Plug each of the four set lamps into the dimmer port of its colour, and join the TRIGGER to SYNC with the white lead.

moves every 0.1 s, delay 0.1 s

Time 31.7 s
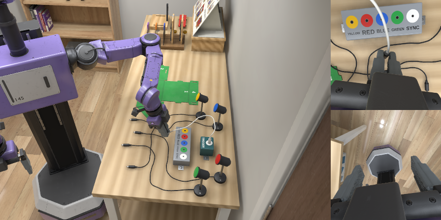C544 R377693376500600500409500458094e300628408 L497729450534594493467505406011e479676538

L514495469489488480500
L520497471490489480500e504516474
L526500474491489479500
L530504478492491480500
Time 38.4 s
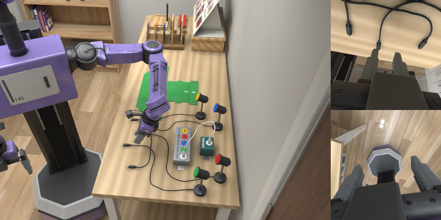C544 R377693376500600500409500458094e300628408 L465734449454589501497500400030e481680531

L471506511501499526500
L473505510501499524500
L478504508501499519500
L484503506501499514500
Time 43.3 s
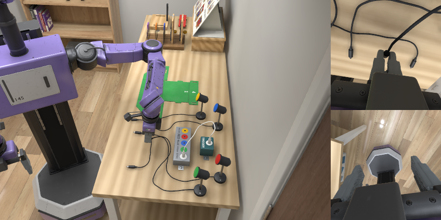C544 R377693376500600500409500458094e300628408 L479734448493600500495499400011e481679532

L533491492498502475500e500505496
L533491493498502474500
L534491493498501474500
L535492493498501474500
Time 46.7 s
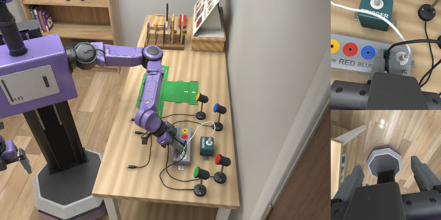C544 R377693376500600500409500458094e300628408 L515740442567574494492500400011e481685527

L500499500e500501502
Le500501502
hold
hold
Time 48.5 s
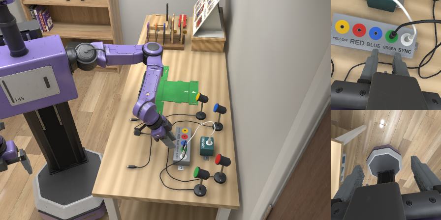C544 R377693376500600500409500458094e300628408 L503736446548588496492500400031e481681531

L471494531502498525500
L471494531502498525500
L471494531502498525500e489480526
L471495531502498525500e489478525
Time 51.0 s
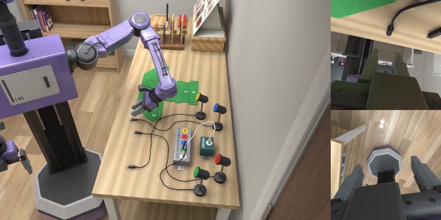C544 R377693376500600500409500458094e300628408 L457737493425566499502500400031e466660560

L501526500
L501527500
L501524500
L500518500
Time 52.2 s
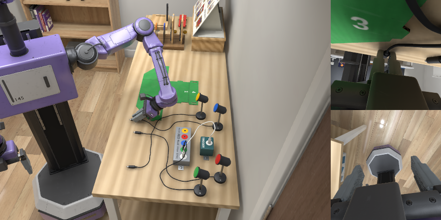C544 R377693376500600500409500458094e300628408 L458749493425566499502500400011e470665556

hold
hold
L502494499500500498500
L505487497500500494500
L511476492500500488500
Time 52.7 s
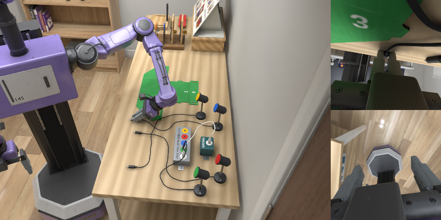C544 R377693376500600500409500458094e300628408 L458748493426567499502500400011e469665556

L515470487500500482500
L520472481500501478500e493488506
L524478476500501476500
L526486472499502475500
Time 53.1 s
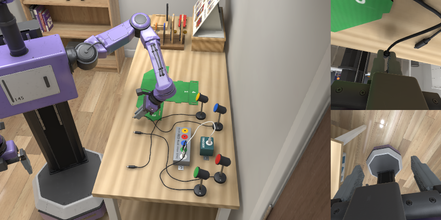C544 R377693376500600500409500458094e300628408 L463740488440580499501500400011e466661559

L528490470499502475500
L528493470498502474500
L528493469498502474500
L528492469498502474500
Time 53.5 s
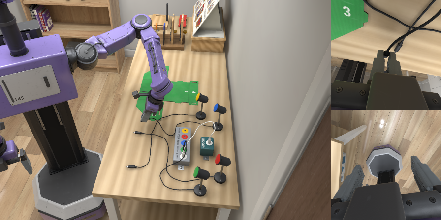C544 R377693376500600500409500458094e300628408 L472736479464593500499499400011e468662557

L528492469499502474500
L529491469499502474500
L529491469499502474500
L529491469498502474500
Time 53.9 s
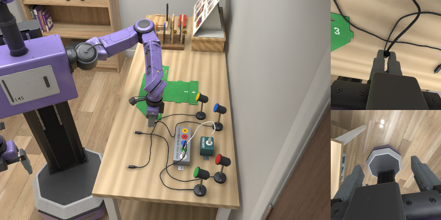C544 R377693376500600500409500458094e300628408 L481734469493600500496499400011e472665552

L528491470498502474500
L529491471498502474500
L530491473499502474500
L533492475499502474500
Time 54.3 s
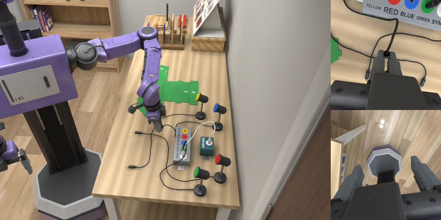C544 R377693376500600500409500458094e300628408 L491731460521598498494499400011e476670545

L535493478499501474500
L539496483498501474500
L542498487498501474500
L543504492498501475500
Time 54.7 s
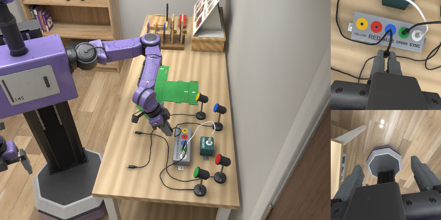C544 R377693376500600500409500458094e300628408 L502729453548588496492500400011e479675539

L539509495499501478500
L528515498499501485500
L517518499
L507514501
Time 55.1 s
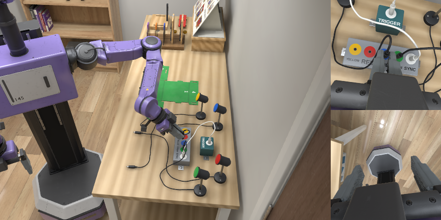C544 R377693376500600500409500458094e300628408 L514731451566575495492500400011e479678537

hold
L500503501
hold
hold
L500504500
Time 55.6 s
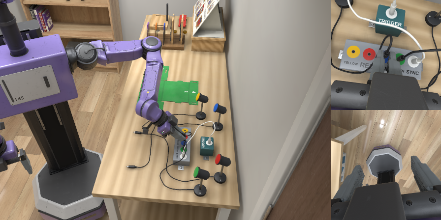C544 R377693376500600500409500458094e300628408 L515734451567574494491500400011e479678537

L500507500500500501500
L500508500
L500507500
L500507500
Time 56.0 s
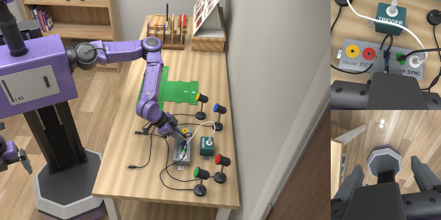C544 R377693376500600500409500458094e300628408 L515736451567574494491500400011e479679536

L500507500
L500508500
L500510500
L500512500501500501500
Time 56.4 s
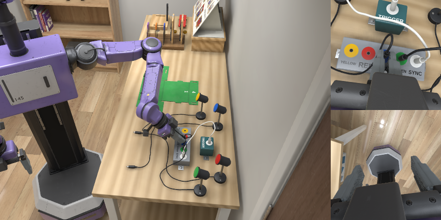C544 R377693376500600500409500458094e300628408 L515738451567574494491500400011e480679536

L500513500501500502500
L500514500
L500513500
hold
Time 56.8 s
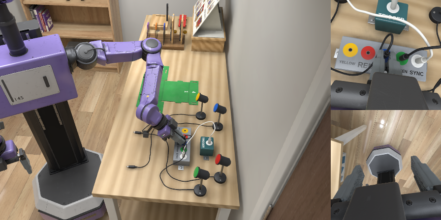C544 R377692376500600500409500458094e300628408 L515739451568574494491500400011e480680535

hold
L500509500
L500505501
L500502500501500503500
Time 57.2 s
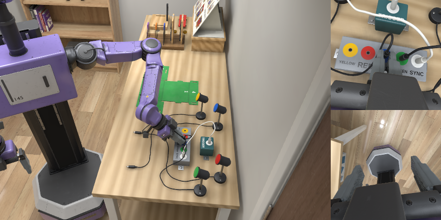C544 R377693376500600500409500458094e300628408 L515739451568573494491500400011e480680535

L500500500
hold
hold
hold
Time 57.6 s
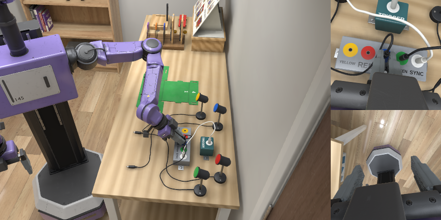C544 R377693376500600500409500458094e300628408 L515739451566575495491501400011e480680536

L500500500500500500512
hold
hold
hold
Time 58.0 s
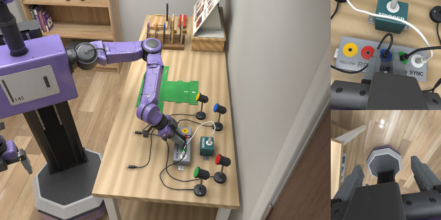C544 R377693376500600500409500458094e300628408 L515739451566575495491501400023e480680536

L497498501500500502500
L492497501500501504500
L483494502500501508500
L473491504501501514500
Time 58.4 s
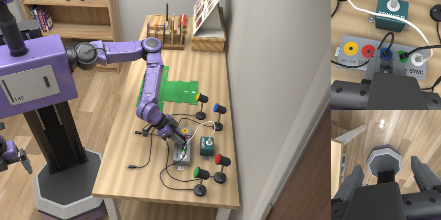C544 R377693376500600500409500458094e300628408 L514739451565576494491500400023e480679536

L467490506502500519500
L466490509503500522500
L468492510503500524508
L471492511503501524500
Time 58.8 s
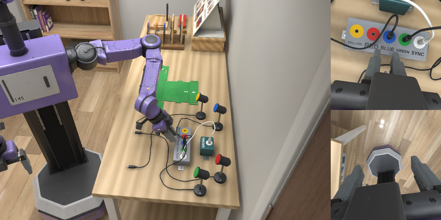C544 R377693376500600500409500458094e300628408 L504736453548587496490500400023e479677538

L473493512503501525500
L474493512503501525500
L474494513503501525500
L474494512503501525500
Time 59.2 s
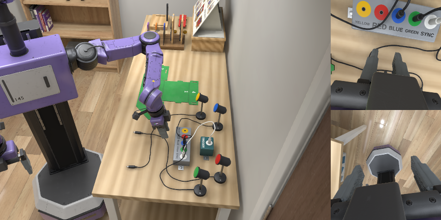C544 R377693376500600500409500458094e300628408 L495734457523597498489501401031e478674541

L474496512503501525500
L474497512503501525500
L475498513503501525500
L474500513504501525500
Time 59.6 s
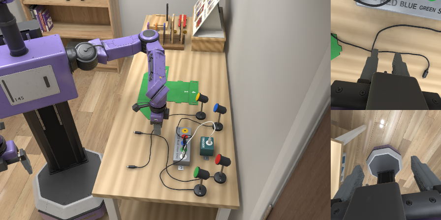C544 R377693376500600500409500458094e300628408 L487733461496600501488500401031e477673543

L475501513504501525500
L474502512504501525500
L475504512503501525500
L475505513503501525500
